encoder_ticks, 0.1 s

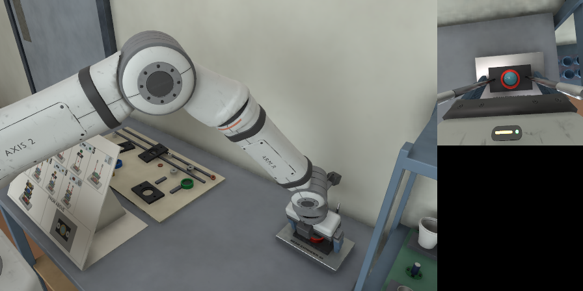R joints 33 61 78 34 24 -62, 691 -352 31, 42 -1 -91, -1 -100 0, 104. Torso joints 558. Base. Camera 93 -557 629, 65 57 -51, 66 -75 0
2425,2744,2930,2439,2317,1342,104,558,0,0,2048

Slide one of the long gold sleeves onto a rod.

2429,2734,2947,2448,2313,1329,104,558,0,0,2048
